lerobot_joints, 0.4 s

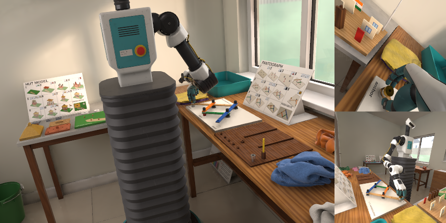R joints -4 30 94 28 -53 1, 425 -397 59, -1 -1 -100, 100 3 -1, 30, tips 15 24 124, 24 70 126, 6 70 126, -10 40 66, -21 39 60. Torso joints 443. Base. Camera -1266 114 634, 92 -18 -34, -24 -96 -12
{"j1.pos": -4.5, "j2.pos": 29.5, "j3.pos": 94.3, "j4.pos": 28.4, "j5.pos": -52.7, "j6.pos": 0.8, "grip.pos": 32, "thumb_x.pos": 14.7, "thumb_y.pos": 24.4, "thumb_z.pos": 124.3, "index_x.pos": 23.6, "index_y.pos": 69.6, "index_z.pos": 125.7, "middle_x.pos": 6.4, "middle_y.pos": 70.1, "middle_z.pos": 125.9, "ring_x.pos": -9.8, "ring_y.pos": 40.1, "ring_z.pos": 65.7, "little_x.pos": -21.4, "little_y.pos": 38.8, "little_z.pos": 59.6, "t1.pos": 442.8, "forward.pos": 0.0, "left.pos": 0.0, "turn_left.pos": 0.0}

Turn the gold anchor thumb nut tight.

{"j1.pos": 5.8, "j2.pos": 37.0, "j3.pos": 82.1, "j4.pos": 66.2, "j5.pos": -66.0, "j6.pos": -54.9, "grip.pos": 32, "thumb_x.pos": 14.6, "thumb_y.pos": 24.5, "thumb_z.pos": 124.3, "index_x.pos": 24.2, "index_y.pos": 69.7, "index_z.pos": 125.6, "middle_x.pos": 6.6, "middle_y.pos": 70.2, "middle_z.pos": 125.9, "ring_x.pos": -9.9, "ring_y.pos": 40.2, "ring_z.pos": 65.3, "little_x.pos": -20.6, "little_y.pos": 38.9, "little_z.pos": 59.0, "t1.pos": 442.8, "forward.pos": 0.0, "left.pos": 0.0, "turn_left.pos": 0.0}
